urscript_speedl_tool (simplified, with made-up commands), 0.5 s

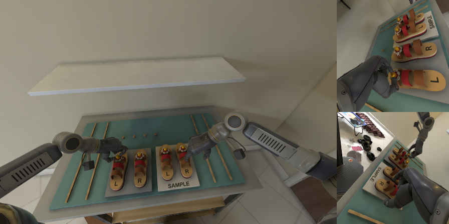R 120 530 278, 0 100 0, -99 0 -12, 43, tips 15 7 125, 15 87 125, 7 43 74, -10 40 66, -22 39 59. L -240 582 310, -1 100 -1, -79 -1 -61, 7, tips 18 -32 106, 18 -63 108, 6 -44 67, -9 -40 60, -22 -39 54. Base. Camera 669, 0 68 73, 100 0 0

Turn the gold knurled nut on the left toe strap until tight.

right: speedl(in_tool([0.000, 0.000, 0.000, 0.00, 0.00, 0.00]), a=5)
right: rq_move(142)
right: set_thumb([0.000, 0.000, 0.000])
right: set_index([0.000, 0.000, 0.000])
right: set_middle([0.000, 0.000, 0.000])
right: set_ring([0.000, 0.000, 0.000])
right: set_little([0.000, 0.000, 0.000])
left: speedl(in_tool([-0.002, 0.001, -0.001, 0.01, 0.01, -0.65]), a=5)
left: rq_move(246)
left: set_thumb([0.000, -0.003, -0.001])
left: set_index([0.000, 0.007, -0.001])
left: set_middle([0.000, 0.000, 0.014])
left: set_ring([-0.002, 0.000, 0.012])
left: set_little([0.000, 0.000, 0.010])
set_base([0.000, 0.000, 0.000])
